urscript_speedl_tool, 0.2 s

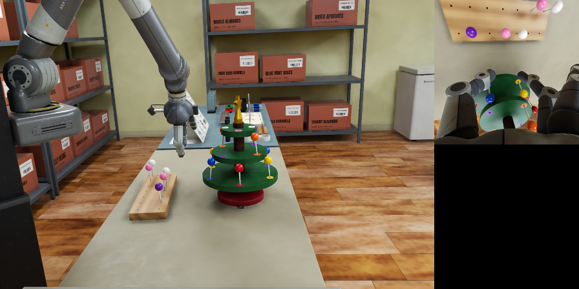R -139 374 1264, 0 98 21, 6 -21 98, 46, tips 0 -36 176, 30 124 157, 0 34 178, -30 124 157. Base. Camera 580, -1 28 96, 100 4 0

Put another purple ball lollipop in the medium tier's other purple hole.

speedl(in_tool([0.165, -0.172, 0.090, 0.06, 0.21, -1.20]), a=5)
rq_move(177)
set_thumb([0.000, 0.000, 0.000])
set_index([0.000, 0.000, 0.000])
set_middle([0.000, 0.000, 0.000])
set_ring([0.000, 0.000, 0.000])
set_base([0.000, 0.000, 0.00])
